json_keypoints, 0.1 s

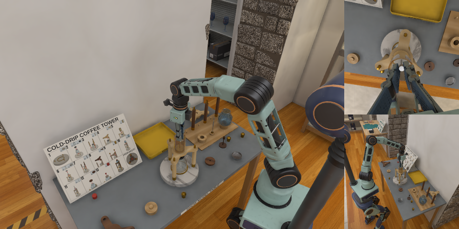R 491 -35 1020, 0 0 -100, 10 -99 0, 12. Base. Camera 62 721 1846, 42 -66 -62, -85 -53 -1
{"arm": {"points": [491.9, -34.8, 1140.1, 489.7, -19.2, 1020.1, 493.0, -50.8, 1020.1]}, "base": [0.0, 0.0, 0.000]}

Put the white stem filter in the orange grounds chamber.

{"arm": {"points": [491.8, -34.8, 1139.1, 489.1, -14.1, 1019.1, 493.4, -55.9, 1019.1]}, "base": [0.1, 0.0, 0.000]}
